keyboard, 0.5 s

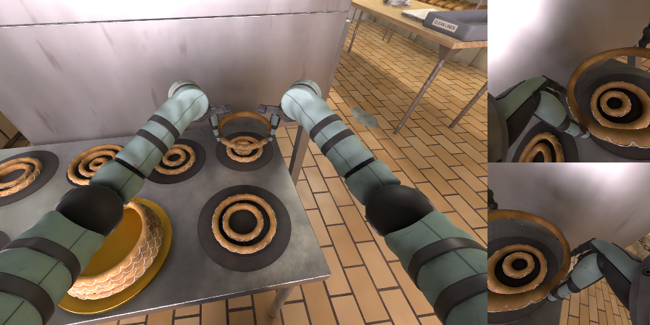R 86 420 541, -25 97 4, 13 -1 99, 54, tips 13 -6 104, 13 85 105, 5 36 62. L -81 420 540, 25 97 4, 13 1 -99, 53, tips 13 5 104, 13 -84 105, 5 -37 62. Base. Head 0 33. Camera 516, 0 72 69, 100 0 0

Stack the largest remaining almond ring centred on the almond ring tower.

R> r1 x15 index 0 -1 0 L> r1 x4 index -1 0 1 B -60 39 1.9
